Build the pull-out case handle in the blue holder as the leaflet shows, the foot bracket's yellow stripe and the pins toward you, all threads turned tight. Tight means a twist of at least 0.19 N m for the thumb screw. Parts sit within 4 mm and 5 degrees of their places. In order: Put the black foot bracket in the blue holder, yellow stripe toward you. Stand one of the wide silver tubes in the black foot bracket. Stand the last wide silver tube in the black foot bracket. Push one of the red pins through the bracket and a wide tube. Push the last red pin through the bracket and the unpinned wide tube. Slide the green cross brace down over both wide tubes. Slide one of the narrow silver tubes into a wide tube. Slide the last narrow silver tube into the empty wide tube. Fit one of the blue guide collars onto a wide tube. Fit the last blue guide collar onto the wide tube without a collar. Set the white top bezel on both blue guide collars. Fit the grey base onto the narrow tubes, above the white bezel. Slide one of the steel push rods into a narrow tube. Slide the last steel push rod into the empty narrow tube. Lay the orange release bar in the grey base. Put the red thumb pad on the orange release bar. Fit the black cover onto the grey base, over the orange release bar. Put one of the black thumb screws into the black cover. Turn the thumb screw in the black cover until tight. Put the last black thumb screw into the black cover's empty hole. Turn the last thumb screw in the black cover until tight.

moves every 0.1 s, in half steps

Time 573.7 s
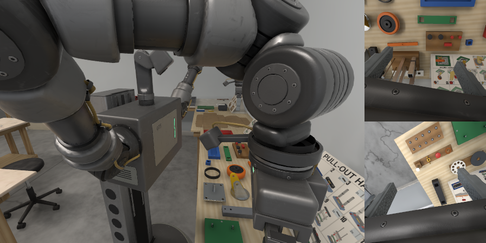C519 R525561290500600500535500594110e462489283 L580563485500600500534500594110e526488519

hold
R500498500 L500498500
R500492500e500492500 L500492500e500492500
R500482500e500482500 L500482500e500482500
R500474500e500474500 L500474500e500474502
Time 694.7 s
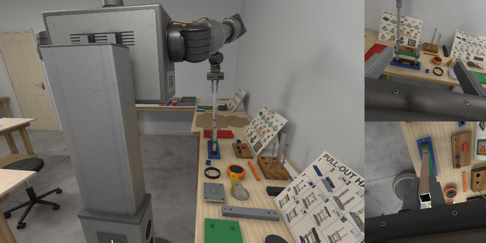C519 R553547532501600500599499488016e561461473 L443543507598515487487500401110e325497490

R504516498
hold
hold
hold
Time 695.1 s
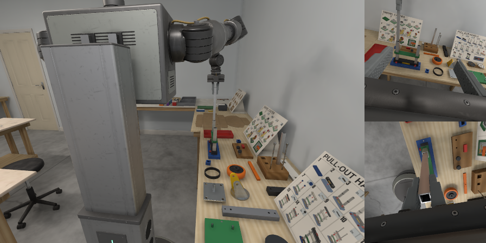C519 R554549532501600501599499488016e562462473 L443543506598516487487500401110e325497490

hold
hold
R504500498500500502500
hold
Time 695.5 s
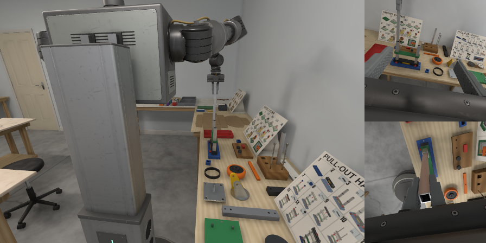C519 R554549532501600501599500488016e562462473 L443543506598516487487500401110e325497490

hold
hold
hold
R502500500
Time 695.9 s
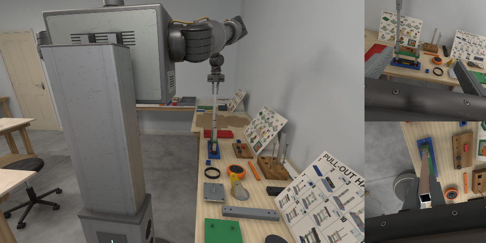C519 R554549532500600501599500488016e562462473 L443543506598515487487500401110e325497490

R504504500
R502508500
R500512500
R500508500
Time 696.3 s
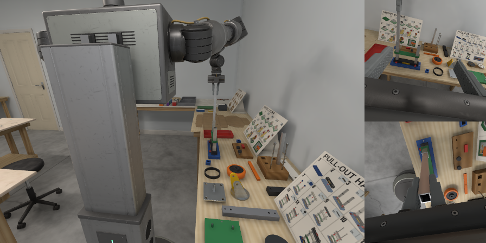C519 R554551532500600501599500488016e562463473 L443543506598516487487500401110e325497490

hold
hold
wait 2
R498500500
hold
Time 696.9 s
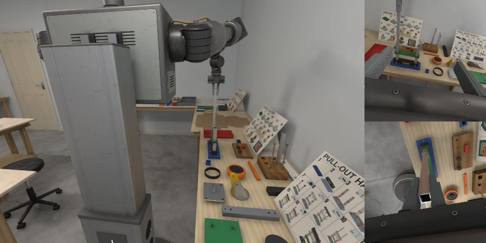C519 R554551532500600501599500488016e562463473 L443543506598516487487500401110e325497490

hold
hold
R500518498
R500540498
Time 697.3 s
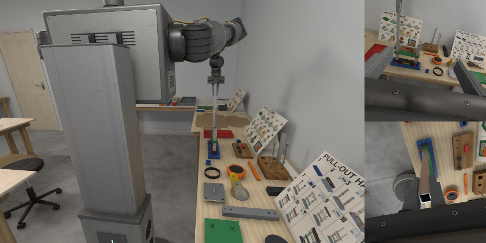C519 R554553532500600501599500488016e562464473 L443543506598515487487500401110e325497490

R500566500
R500582502
R502594500
R502594500
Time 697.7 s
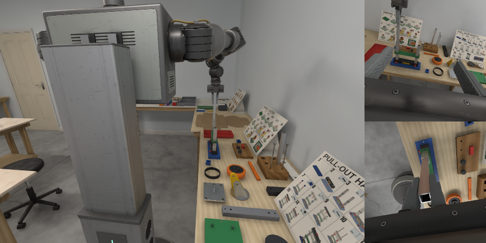C519 R554569532500600500599500488016e562475475 L443543506598516487487500401110e325497490

R500592500500498500500
R500586500
R500570500
R500552500
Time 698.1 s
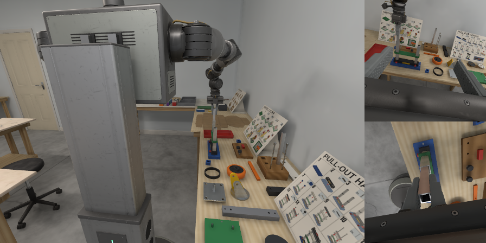C519 R554588532500600500599500488016e559487478 L443543506598516487487500401110e325497490

R500536500
R500524500
R500512500
hold
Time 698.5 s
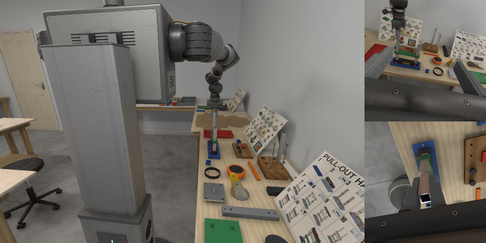C519 R554593532500600500599500488016e557492478 L443543506598516487487500401110e325497490

hold
hold
R502500500500500500510
hold
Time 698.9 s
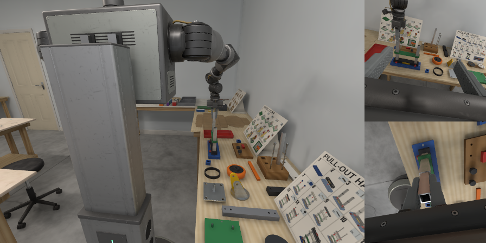C519 R554593532500600500599500489016e557492478 L443543506598515487487500401110e325497490

hold
hold
R500486498
R498462498
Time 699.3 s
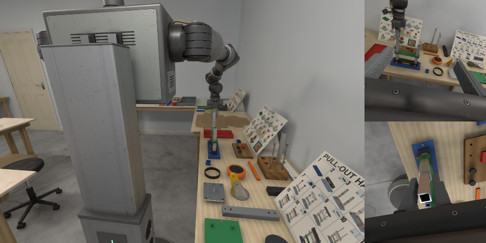C519 R554593532500600500599500489026e557491478 L443543506598515487487500401110e325497490

R500432500
R500408500
R515412483500500500503
R539442453
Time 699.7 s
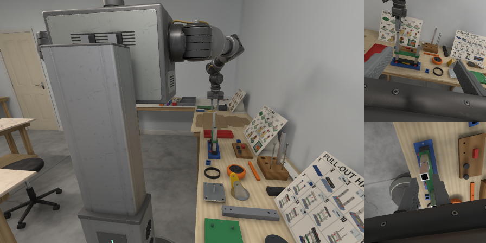C519 R555576531500600501599500489029e563480475 L443543506598515487487500401110e325497490

R563474430
R575496421
R579506417
R577508417
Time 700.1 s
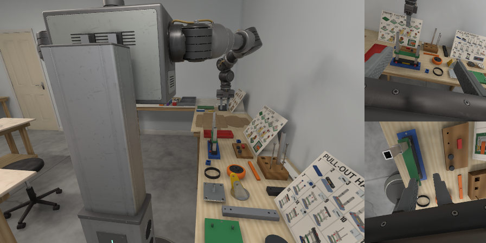C519 R570573516500600501599500488029e579476461 L444543506598516487487500401110e325497490

R575508417
R573506419
R575506419e551514420
R575508419498502500500e549520417
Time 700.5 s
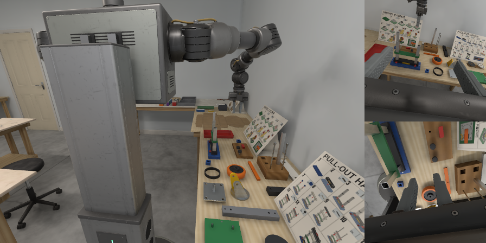C519 R586575498500600501599500489029e592477444 L443543506598515487487500401110e325497490

R577508417
R577508417
R575506419
R573506419
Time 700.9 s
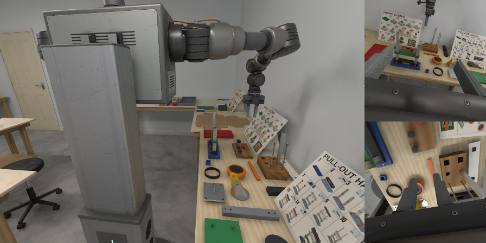C519 R602577481500600500599500488029e600480426 L443543506598516487487500401110e325497490

R575506417
R575508419
R577508417
R575508419
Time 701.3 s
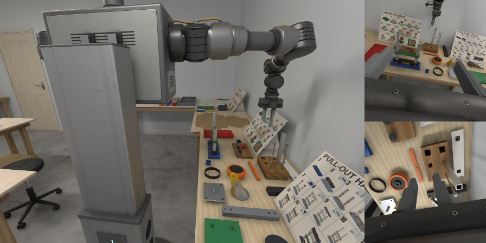C519 R618578463500600500599500488029e603483410 L443543506598515487487500401110e325497490

R569506425
R558504438
R541506455
R522514476
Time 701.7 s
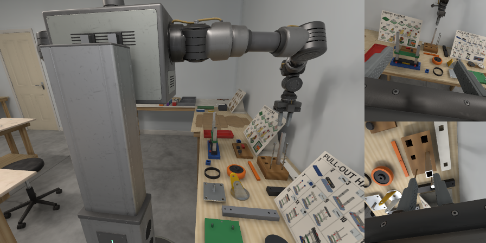C519 R631579450500600500599500488029e604485402 L443543506598516487487500401110e325497490

R509514491
R502508498
hold
hold
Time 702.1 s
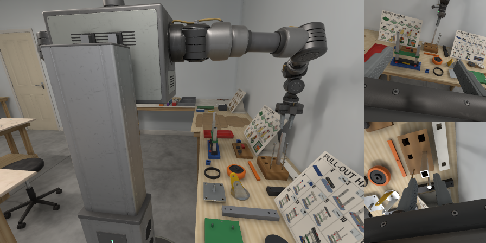C519 R632582449500600500599500488029e604485402 L443543506598516487487500401110e325497490

hold
R500530500
R498562500500498500500
R498576500
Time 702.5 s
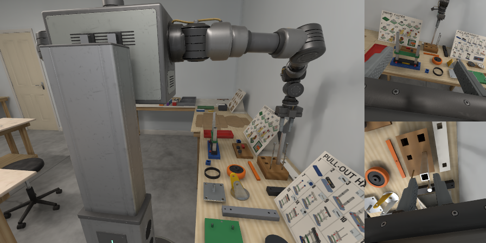C519 R632588449500600500599500488029e604486404 L443543506598516487487500401110e325497490

R500568502502498500500
R500550502e497522518
R500532498e499520508
R498514498e500512502
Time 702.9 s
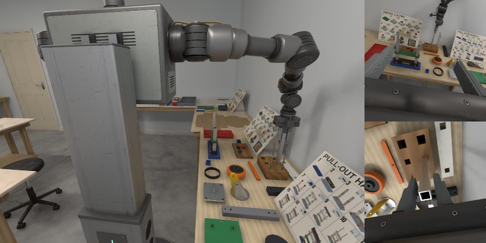C519 R632599449500600500599500489029e603491409 L443543506598516487487500401110e325497490

hold
hold
R500500500500500500471
hold
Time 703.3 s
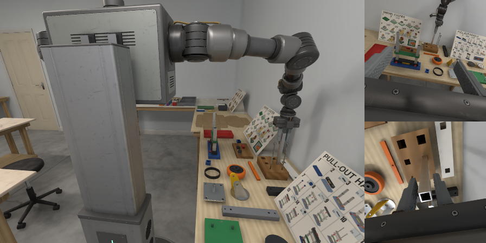C519 R632600449500600500599500489026e603491409 L443543506598516487487500401110e325497490

hold
hold
hold
hold
R500474500
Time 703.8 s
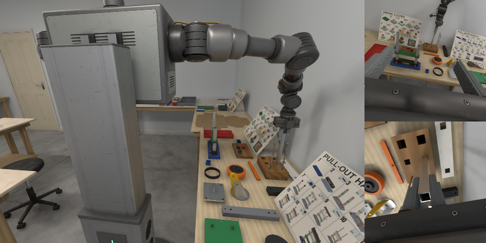C519 R632600449500600500599500489016e603491409 L443543506598516487487500401110e325497490

R500446500
R500418500
R496402502
R479404519500492500500
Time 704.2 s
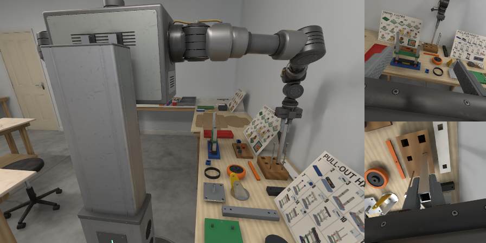C519 R632584449500600501599500489016e604487401 L443543506598515487487500401110e325497490

R461420541500480500500
R442442562498466500500
R429460575498456500500
R425470579498452500500
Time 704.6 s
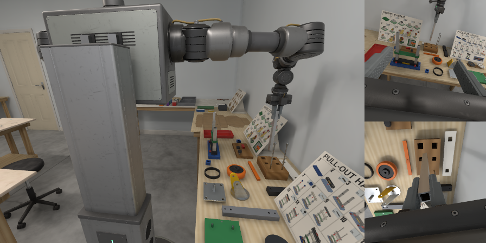C519 R621571460501600500599499512016e604483405 L443543506598516487487500401110e325497490

R425470577500452500500
R423468577500450502500
R421468571500450502500e484470567
R416466566500452500500e484462561
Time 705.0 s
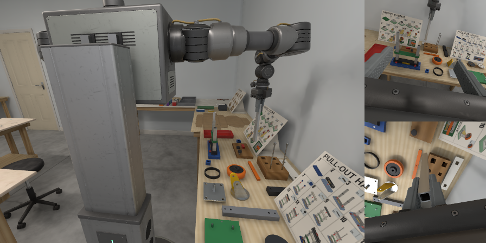C519 R604565476500600500589500546016e602479419 L443543506598516487487500401110e325497490

R412460562502452500500e480456559
R409458552500450502500e478454556
R407456544500450502500
R404454536500450500500e475458548
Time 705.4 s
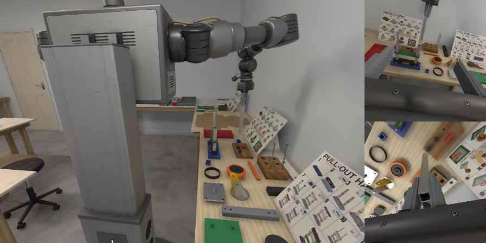C519 R585556488500600501566500575016e597470431 L443543506598515487487500401110e325497490

R404454528500452500500e471450546
R403450520500452500500
R401448515498452500500
R401450513500452502500e461448543
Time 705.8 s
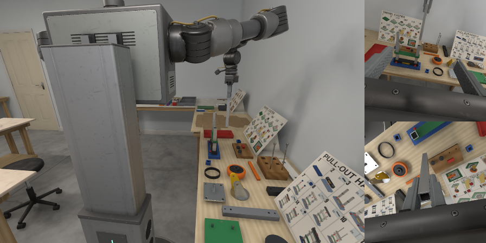C519 R565546493501600501536499593016e591461440 L443543506598516487487500401110e325497490

R407462512500454502500e459446541
R432494509500470500500
R460528505500486500500
R484542501
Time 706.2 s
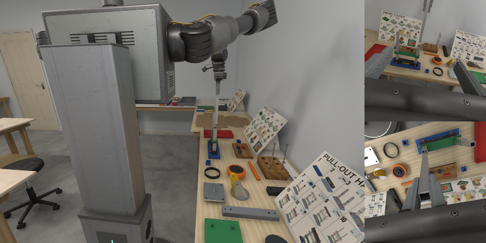C519 R549544494501600501513499599016e584455448 L443543506598515487487500401110e325497490

R500534500
R502518500500500502500
hold
hold
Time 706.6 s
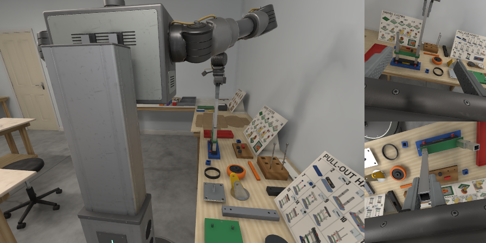C519 R550549495499600500513500599016e584458449 L444543506598516487487500401110e325497490

R498498500
hold
hold
hold
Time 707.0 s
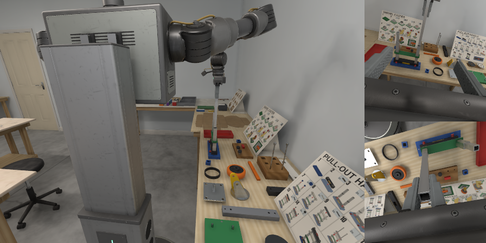C519 R549549495500600500513500599016e584458449 L443543506598515487487500401110e325497490

R502500500
hold
R500500500
hold
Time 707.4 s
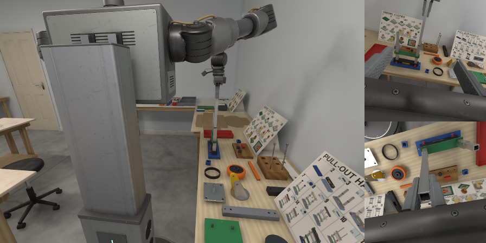C519 R549549495500600500513500599016e584458449 L443543506598515487487500401110e325497490

hold
hold
R500502498
R500504498
R500508498
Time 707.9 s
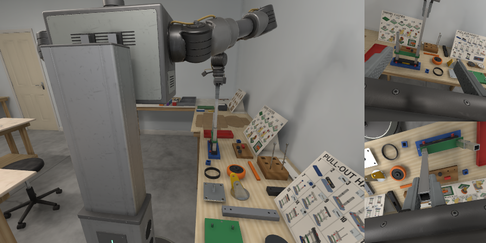C519 R550550495500600500513500599016e584458449 L443543506598516487487500401110e325497490

R500510500
R500508500
R500504500
hold
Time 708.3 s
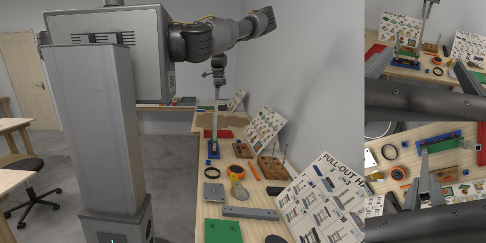C519 R550551495500600500513500599016e584459449 L443543506598516487487500401110e325497490

hold
hold
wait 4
R498518498
R498540498
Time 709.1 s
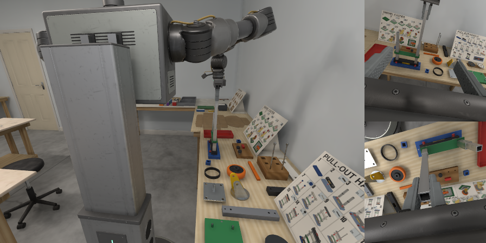C519 R549554494500600500513500599016e585460450 L443543506598515487487500401110e325497490

R500566500
R500582502
R500592500e497566520
R500594500e499568516
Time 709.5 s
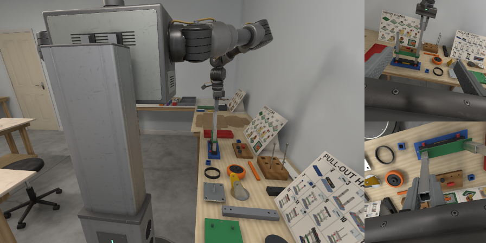C519 R549572495500600500513500599016e584470454 L443543506598516487487500401110e325497490

R500594500
R500586500
R498568500500500498500
R498550498
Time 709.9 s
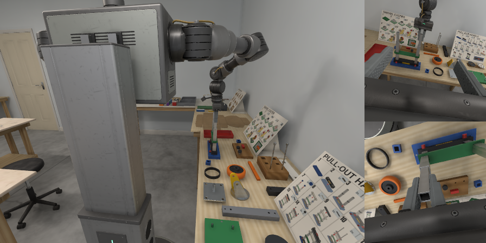C519 R549588495500600500513500599016e583483457 L443543506598516487487500401110e325497490

R498536500
R502524498
R502512500
hold
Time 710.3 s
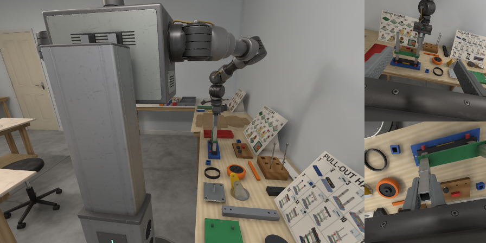C519 R549593495500600500513500599016e582486458 L443543506598516487487500401110e325497490

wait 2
R498498498500500500510
R500500498
R500500500
hold
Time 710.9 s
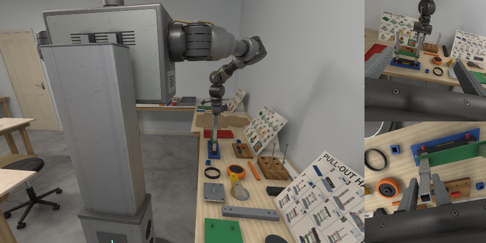C519 R549593495500600500513500599026e582486458 L443543506598515487487500401110e325497490

R500488500
R500466500
R500440498
R498418496
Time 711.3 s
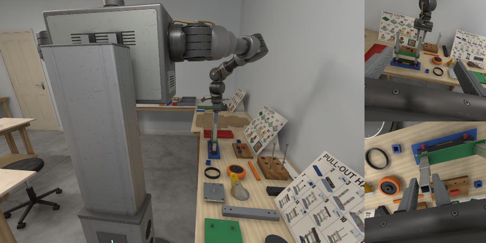C519 R550587495500600500513500599026e583482457 L443543506598515487487500401110e325497490

R489422479500502500517
R473452450500504500500e511468481
R461488426500506500500
R456514415500506500500
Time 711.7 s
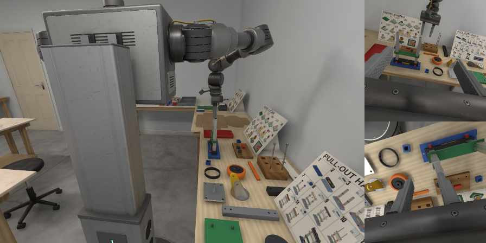C519 R545576486501600501516499599043e586476453 L443543506598515487487500401110e325497490

R458538417498506500500
R463560430498506500500
R473578450498506500500
R484592471500506502500
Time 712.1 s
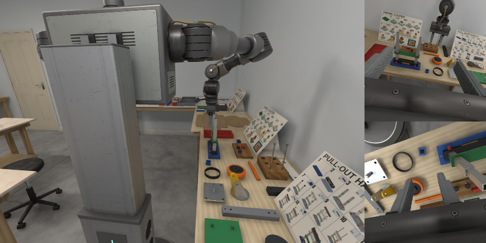C519 R537587471501600500520500598043e585485454 L443543506598516487487500401110e325497490

R493600486500506502500e496584496
R500600496500506500500
R502604498500506500500
R502602500502506500500
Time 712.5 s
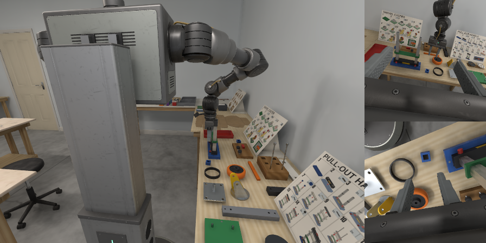C519 R536609469500600500524500597043e583502454 L443543506598516487487500401110e325497490

R500602500502506500500
R500600502502506500500
R500592500
R500576500500502502500
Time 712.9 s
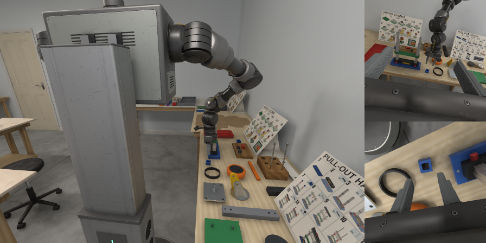C519 R536630469501600500528500596043e578516454 L443543506598516487487500401110e325497490

R500556500
R500536502e486520503
R500522500e490510505
hold
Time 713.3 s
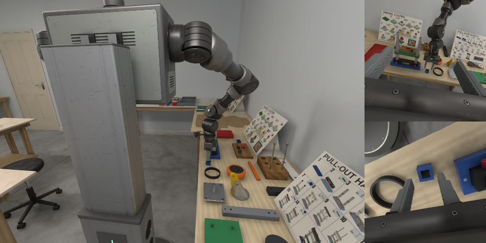C519 R536639469500600500529500596043e575522454 L443543506598516487487500401110e325497490

hold
hold
hold
R500516502
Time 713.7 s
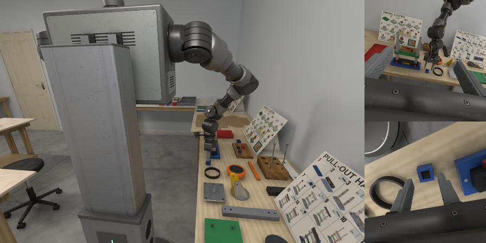C519 R536639469500600500529500596043e575522454 L443543506598516487487500401110e325497490

R498532504500502498500
R498536502
R498530502
R500524500
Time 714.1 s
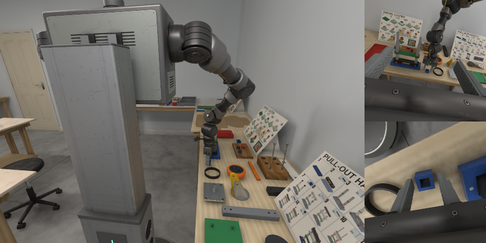C519 R536647470501600500529500596043e571527455 L443543506598516487487500401110e325497490

R502516500
R500508498
hold
hold
R500500500500500500460
